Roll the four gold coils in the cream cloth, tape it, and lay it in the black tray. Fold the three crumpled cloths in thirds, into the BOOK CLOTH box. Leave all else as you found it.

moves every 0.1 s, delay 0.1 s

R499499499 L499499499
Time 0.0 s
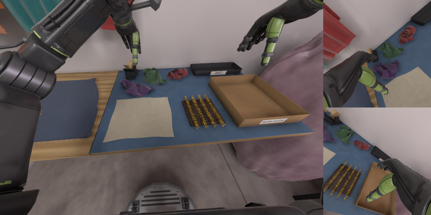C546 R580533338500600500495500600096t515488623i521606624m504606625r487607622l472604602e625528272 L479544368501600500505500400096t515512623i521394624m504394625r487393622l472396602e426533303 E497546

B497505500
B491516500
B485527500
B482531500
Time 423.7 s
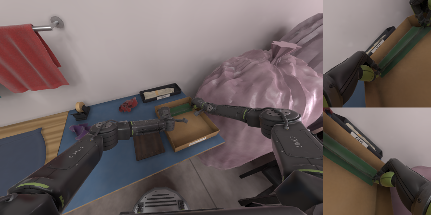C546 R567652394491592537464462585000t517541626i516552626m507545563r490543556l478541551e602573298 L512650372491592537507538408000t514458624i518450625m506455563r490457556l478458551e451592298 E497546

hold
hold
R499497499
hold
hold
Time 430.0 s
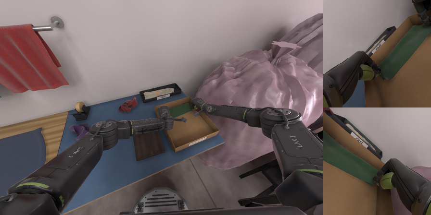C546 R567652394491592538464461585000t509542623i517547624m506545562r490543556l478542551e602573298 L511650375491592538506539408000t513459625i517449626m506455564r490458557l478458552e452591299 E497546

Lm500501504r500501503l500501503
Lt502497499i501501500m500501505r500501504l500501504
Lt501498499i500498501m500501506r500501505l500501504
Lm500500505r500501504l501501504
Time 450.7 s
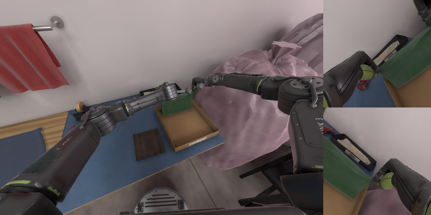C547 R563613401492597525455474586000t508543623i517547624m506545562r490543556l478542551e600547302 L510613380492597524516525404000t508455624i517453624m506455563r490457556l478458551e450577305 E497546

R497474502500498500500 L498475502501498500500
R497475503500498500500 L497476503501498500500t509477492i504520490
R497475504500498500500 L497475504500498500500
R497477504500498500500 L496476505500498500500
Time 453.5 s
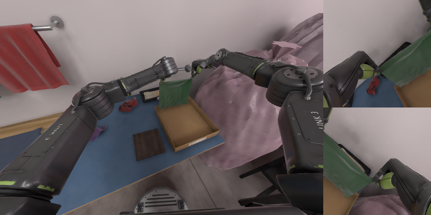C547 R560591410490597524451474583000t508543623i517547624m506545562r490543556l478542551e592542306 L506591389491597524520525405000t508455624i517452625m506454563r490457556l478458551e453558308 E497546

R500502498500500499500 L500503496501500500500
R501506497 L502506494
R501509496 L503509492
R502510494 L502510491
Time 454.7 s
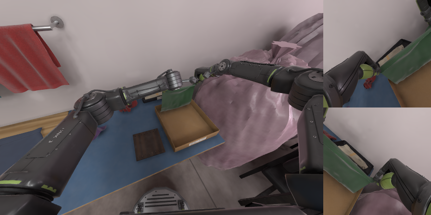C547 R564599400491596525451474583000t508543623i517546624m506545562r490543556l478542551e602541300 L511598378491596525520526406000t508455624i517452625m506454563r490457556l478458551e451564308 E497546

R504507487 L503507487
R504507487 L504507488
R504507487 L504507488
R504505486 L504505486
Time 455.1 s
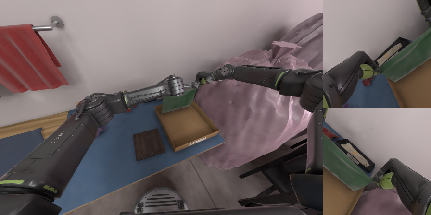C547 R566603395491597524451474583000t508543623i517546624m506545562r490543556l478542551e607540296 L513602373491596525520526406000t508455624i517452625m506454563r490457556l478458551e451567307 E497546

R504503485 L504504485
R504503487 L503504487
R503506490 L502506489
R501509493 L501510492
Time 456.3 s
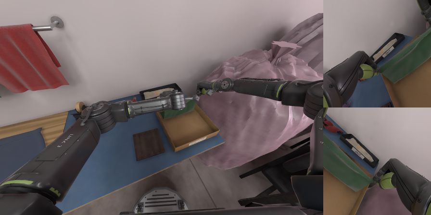C547 R568616389491597524451474583000t508543623i517546624m506545562r490543556l478542551e611544294 L515615367491597524520526406000t508455624i517452625m506454563r490457556l478458551e451574306 E497546

R499499499
hold
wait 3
R498499500 L498499501
R497500502 L498499503
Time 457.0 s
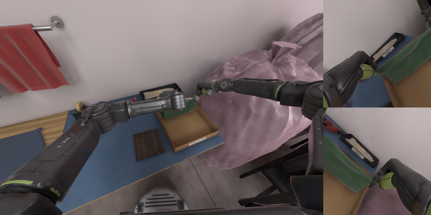C546 R568616389491597524451474583000t508543623i517546624m506545562r490543556l478542551e610545294 L515615367491597524520526406000t508455624i517452625m506454563r490457556l478458551e451574306 E497546

R495501505 L497500506
R494501508 L496501508
R493503510 L495503511
R493504511 L495505512
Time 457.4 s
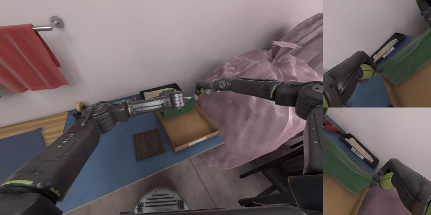C546 R567617392491597524451474583000t508543623i517546624m506545562r490543556l478542551e608547296 L514616370490597524520526406000t508455624i517452625m506454563r490457556l478458551e451574306 E497546

R493506511 L494506512
R493506511 L494506512500500500500
R493507511500501500500 L494506512
R493508511 L493507512500501500500
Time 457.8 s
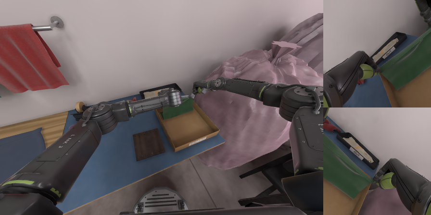C547 R565620398491597524451474583000t508543623i517546624m506545562r490543556l478542551e604553300 L512619376490597524520525405000t508455624i517452625m506454563r490457556l478458551e452575305 E497546

R493508512 L493508512
R493509512500501500500 L493510512
R494510511 L494511511500501500500e505501499
R494510509501501500500 L495511510e505502498
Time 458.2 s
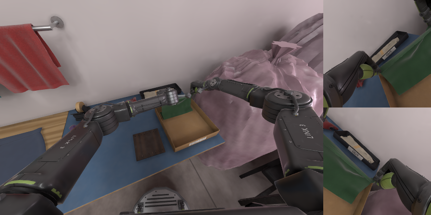C547 R562624404491597524452475584000t508543623i517546624m506545562r490543556l478542551e597560304 L510623381490597524520525405000t508455624i517452625m506454563r490457556l478458551e453576305 E497546

R495511508501502500500 L495510509501501500500e505503498
R495512507 L496511507501502500500e505504498
R495512505500502500500 L496511506e505504498
R497512502 L497512504500501499500
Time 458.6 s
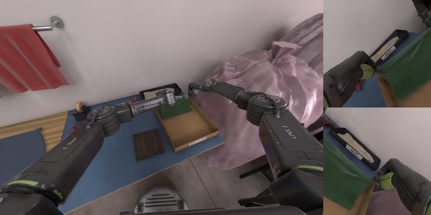C547 R561630408491597524453474585000t508543623i517546624m506545562r490543556l478542551e589567306 L508629386491597524517525405000t508455624i517452625m506454563r490457556l478458551e455577304 E497546

R498512499501501500500 L498513500500501500500
R499512497501502500500 L499513497501502500500
R500513495502502500500 L500514495502502500500
R501512493 L501513494502501500500
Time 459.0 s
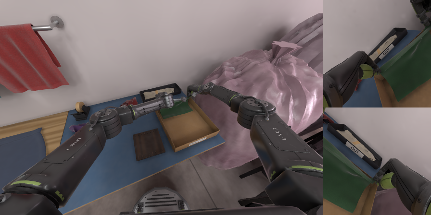C547 R560636409492597525455474586000t508543623i517546624m506545562r490543556l478542551e585571307 L508635387491597525515526405000t508455624i517452624m506454563r490457556l478458551e456580303 E497546

R502511490502501500500 L502512492502501500500
R503509488502502500500 L503511489502502500500
R504509486502502500500 L503510487
R504507485502502501500 L503509487501501501500
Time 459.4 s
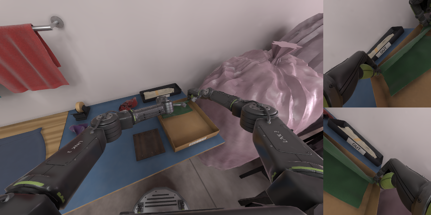C547 R562642406492596528457472586000t508543623i517546624m506545562r490543556l478542551e589574304 L509641384492596528513529405000t508455624i517453624m506454563r490457556l478458551e455584302 E497546

R504508484 L503508487502501501500
R504508485501501500500 L503508487502501501500
R504508485502501500500 L503509488502501500500
R504507485502501501500 L503509488502501500500
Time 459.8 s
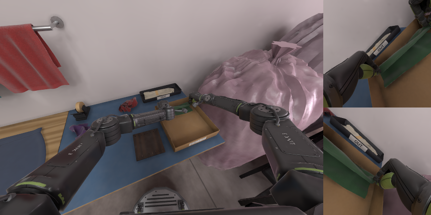C547 R564646401492595530459470586000t508543623i517546624m506545562r490543556l478542551e596573302 L511645379491595530511531406000t508455624i518453624m506454563r490457556l478458551e454587301 E497546

R503507486 L503508489501501500500
R503505488501501500500 L503506490501501500500
R501503492 L502503493501501500500
R500500495501500500500 L500502495e502507496
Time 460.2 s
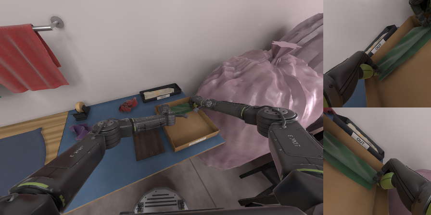C546 R566650396491594532460467586000t508543623i517546624m506545562r490543556l478542551e600573299 L512649375491594532510533406000t508455624i518453624m506454563r490457556l478458551e454590299 E497546

R499500496
hold
L499498499501500500500
hold
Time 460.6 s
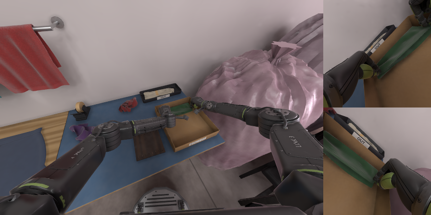C546 R566651395491594533460467586000t508543623i517546624m506545562r490543556l478542551e601574298 L513650374491594532509533406000t508455624i518453624m506454563r490457556l478458551e454592298 E497546

hold
L499500497
R499498497 L500500496
R500499496 L500500495
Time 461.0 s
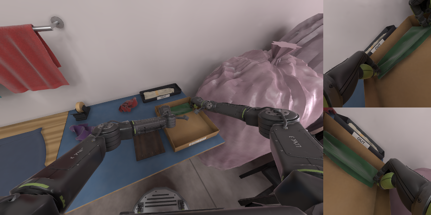C546 R566651395491594533460467586000t508543623i517546624m506545562r490543556l478542551e601574298 L513650374491594533509534406000t508455624i518453624m506454563r490457556l478458551e454592298 E497546

R500499495 L500501494
R500499495 L500501494
R500499495 L500501494
L500500495
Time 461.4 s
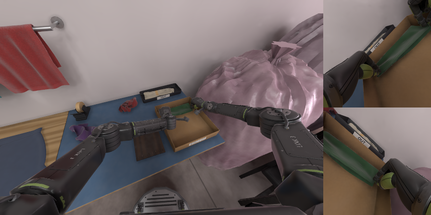C546 R566651393491594533460467586000t508543623i517546624m506545562r490543556l478542551e602573298 L513651372491594533509534406000t508455624i518453624m506454563r490457556l478458551e453593297 E497546

R499499496 L500500496
hold
hold
hold
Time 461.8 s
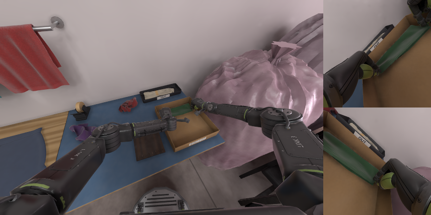C546 R567652392491594533460467586000t508543623i517546624m506545562r490543556l478542551e602573298 L513651371491594533509534406000t508455624i518453624m506454563r490457556l478458551e453594297 E497546

hold
hold
hold
L499498500
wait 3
Rt509516494i503487494m500500501r500500501l500500501 Lt509481493i503517492m500501501r500500501l500500501
Rt508504498i500500499m500499505r500499502 Lt508496498i501503498m500502504r501502503
Rt507490501i498517503m500499506r500499505l501498505 Lt508510501i498486502m500502508r500502505l501502505
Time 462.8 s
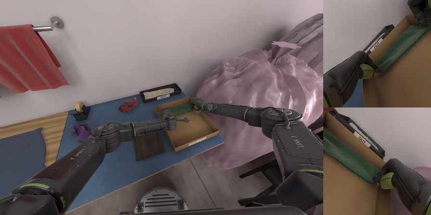C546 R567652392491594533460467586000t508543623i517546624m506545563r490543556l478542551e602573298 L513651371491594533509534406000t508455624i518453624m506454563r490457556l478458551e453594297 E497546

Rt507486501i497521502m500498508r500498505l501498508 Lt507513501i497482502m500502510r500502508l501502508
Rt508485502i497521502m500499507 Lt508519500i496479501m500501507
Ri499509499m500499504r500500502l500499504 Lr500500504
Rt501497500i500502499m500500502r500500502 Lt501506499i500496499r500500502
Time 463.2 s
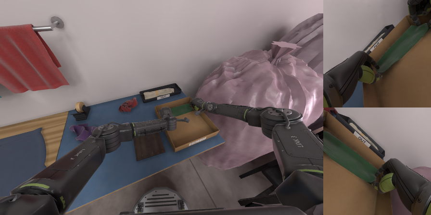C546 R567652392491594533460467586011t515528624i515566626m506543572r490541562l479539559e602573298 L513651371491594533509534406009t515470624i515435625m506457573r490460565l479461559e453594297 E497546

Rt499500500i500499500m500501501r500500502 Li500501500
Rt499501500m500501501r500500502 Lt499499501
Rr500500502
hold
Rr500499501 Lt500499500
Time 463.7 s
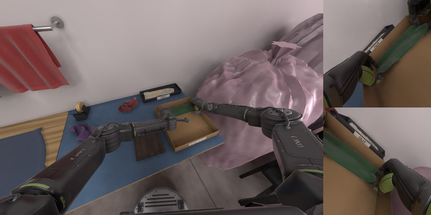C546 R567652392491594533460467586012t515528625i515566626m506544574r490541565l478539559e602573298 L513651371491594533509534406013t515473625i515434625m506457574r490460566l479460559e453594297 E497546

Rr500499501
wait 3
R500496496 L500497496
R501493494 L501495494
R501488491 L501490491
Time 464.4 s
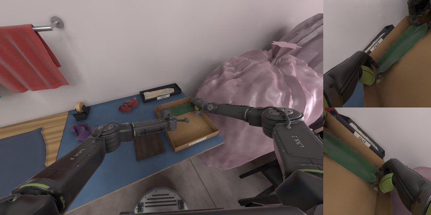C547 R567652392491594533460467586012t515528625i515566626m506544574r490540566l478539559e603572298 L514651370491594533509534406012t515472625i515434625m506457574r490460566l479460559e453594297 E497546

R500483489 L501485490
R499479489e507476500 L501481490
R498477490e505474500 L500479491
R497477490e503473500 L499479491
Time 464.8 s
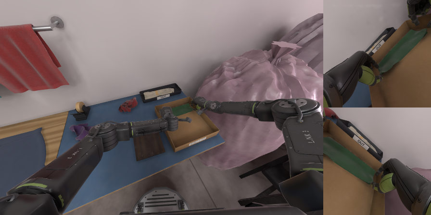C546 R567645388491594533461466586012t515528625i515566626m506544574r490540566l478539559e605562298 L515644367491594533509534406012t515472625i515434625m506457574r490460566l479460559e451592298 E497546

R496476491 L498478492
R494478491 L498478493
R493479491 L497479492e495491505
R492478491 L496479492
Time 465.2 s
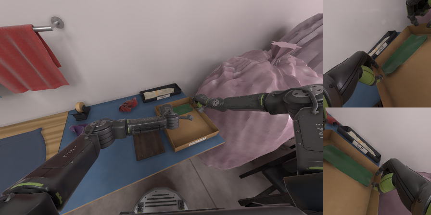C546 R566636384491594533461466586012t515528625i515566626m506544574r490540566l478539559e606550298 L514635364491594533509534406012t515472625i515434625m506457574r490460566l479460559e448590299 E497546

R491478491 L496479493
R490480491500500499500e499483498 L496480493
R490482491e502488496 L495480494
R492486493e502493497 L496485495
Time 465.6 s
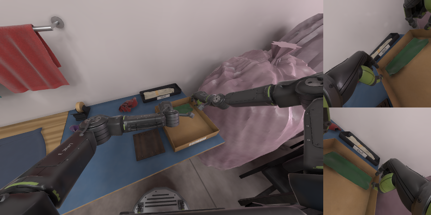C546 R562627381492594533461467586012t515528625i515566626m506544574r490540566l478539559e606540298 L513627361492594533509534406012t515472625i515434625m506457574r490460566l479460559e445586301 E497546

R495491496e500496499 L498491497
R497495499 L499495498
R498498499
hold
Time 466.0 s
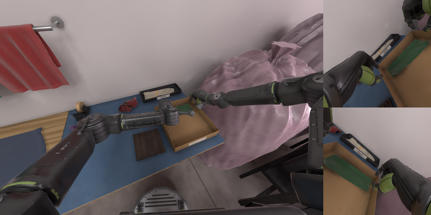C546 R560624380492594533461467586012t515528625i515566626m506544574r490540566l478539559e606537297 L512623360491594533509534406012t515472625i515434625m506457574r490460566l479460559e443585302 E497546

hold
R499497498500499500500 L497498499500501501500
R498495497500498501500 L495497498
R496491496498496501500 L491495497500503501500
R494489494497494501500 L486494496499504502500
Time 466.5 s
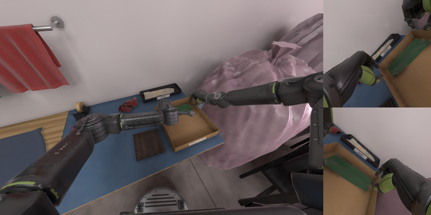C546 R560624379491594533460467585012t515528625i515566626m506544574r490540566l478539559e607537296 L511623360491594533508534406012t515472625i515434625m506457574r490460566l479460559e442584302 E497546

R492485493496491501500 L481492496499505502500
R491482492495489502500 L478491495499507503500e473490499
R489479491493488503500 L474490494499509503500e468488497
R487478489492487504500e509504494 L470489493499510504500e464488494
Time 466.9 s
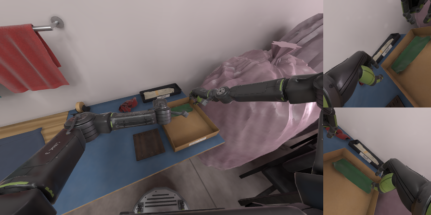C546 R557618377485596525450471581012t515528625i515566626m506544574r490540566l478539559e609535294 L504620358490594533499533406012t515472625i515434625m506457574r490460566l479460559e433582301 E497546

R486478489492488504500e510510495 L468490493499510504500e463488491
R486481488492489504500e507514497 L468491493499510504500e463488488
R485484489491490506500e504515500 L467493494499511505500e463487486
R483489489491491507500e500516503 L468494494499511505500e464486484
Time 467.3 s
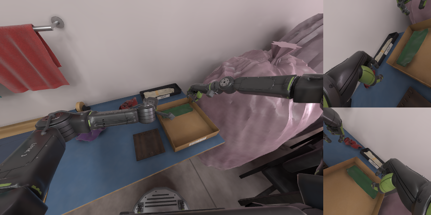C546 R551610372476596510437476574012t515528625i515566626m506544574r490540566l478539559e613538291 L491616356489594533483531407012t515472625i515434625m506457574r490460566l479460559e417576298 E497546

R482493489491493508500e498516505 L468494494499511504500
R481496490490495508500e496517506 L468496494498511504500
R480498490489496508500e495521507 L467497494498511505500
R480499490490497508500e494521508 L468498495499511504500
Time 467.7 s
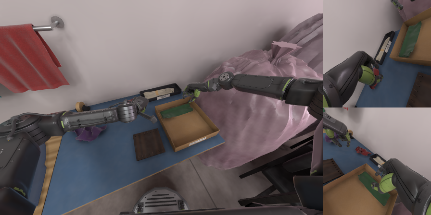C546 R544606367465593494432479570012t515528625i515566626m506544574r490540566l478539559e613544293 L477614354488593534465528410012t515472625i515434625m506457574r490460566l479460559e402570290 E497546

R480500489490497508500e493520508 L468499495499511504500
R479500489489497509500e491518507 L468501495499511504500
R479501489489497509500e490519508 L469502495500511504500
R479501489489498509500e490521508 L468503496500511505500
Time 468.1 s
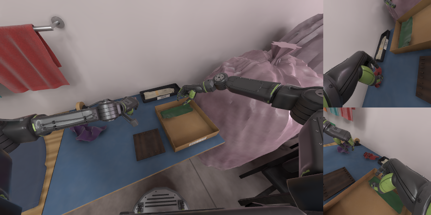C546 R535607363455586478431482570012t515528625i515566626m506544574r490540566l478539559e610552296 L464614352487593534449524417012t515472625i515434625m506457574r490460566l479460559e390565279 E497546

R478501490489498509500e489522507 L468504496500511505500
R478501489489499509500e491523504 L469506496500511504500
R477501489489499510500e489523505 L469507496501511504500
R477502489489500510500e489523504 L469509496501512504500
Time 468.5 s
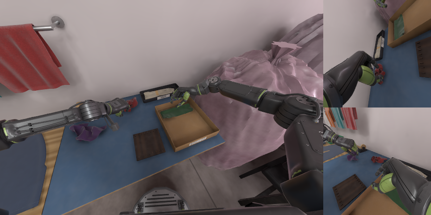C546 R525607358445574463431484571012t515528625i515566626m506544574r490540566l478539559e607561298 L450616351487592537434520427012t515472625i515434625m506457574r490460566l479460559e382561269 E497546

R477502489488501510500e488524504 L469510497500512504500
R476502489487501510500e488525501 L469511497500512504500
R476503489487502510500e488527500 L470512497501512504500
R478503490488502509500e489526498 L472511497502511504500
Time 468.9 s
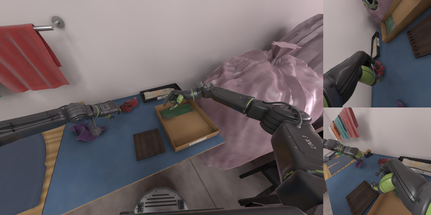C546 R514607354434557451433487574012t515528625i515566626m506544574r490540566l478539559e602571299 L437621350488591540421516440012t515472625i515434625m506457574r490460566l479460559e378556262 E497546

R479504490489503508500e489527497 L474512497502510504500
R479503490489503508500e488527495 L475512498501510504500
R480503490489503508500e488526494 L477512498501510504500e498515493
R481503491489504508500e488524495 L479512498501509503500
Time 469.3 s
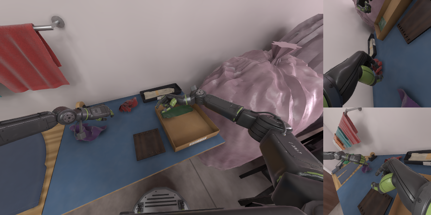C546 R504609350426539445438492578012t515528625i515566626m506544574r490540566l478539559e598583298 L425627350489589543413512453012t515472625i515434625m506457574r490460566l479460559e377555258 E497546

R482503492489504508500e489522494 L481512497501508503500
R485502493491503506500e490518494 L485509499502507502500
R490502494494503504500e493514495 L489507499501506502500
R494501496496502503500e494510496 L493504499501504502500
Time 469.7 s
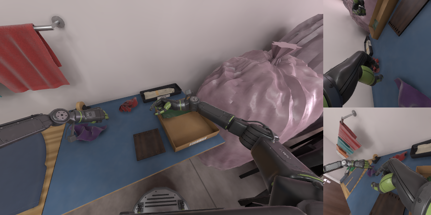C546 R496610347420522444442498582012t515528625i515566626m506544574r490540566l478539559e594592295 L416632349491588546407510464012t515472625i515434625m506457574r490460566l479460559e376561255 E497546

R497500498497501502500e495507498 L497501499
hold
R501500499 L501499499
hold
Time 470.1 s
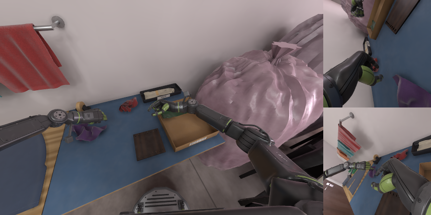C546 R494610346419517445444500583012t515528625i515566626m506544574r490540566l478539559e593595294 L414634349492588547406509467012t515472625i515434625m506457574r490460566l479460559e376562255 E497546

R501499499
hold
hold
R502499499 L503499499
R503500499
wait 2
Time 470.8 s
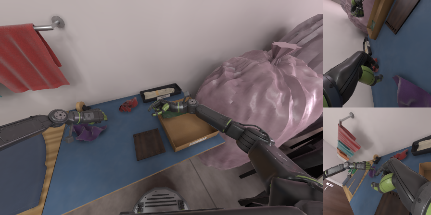C546 R494610346419518445444500583012t515528625i515566626m506544574r490540566l478539559e593595293 L414634349492588547406508467012t515472625i515434625m506457574r490460566l479460559e376562255 E497546

hold
L500501500498500500500
L499503502497500500500
L498507505495500501500
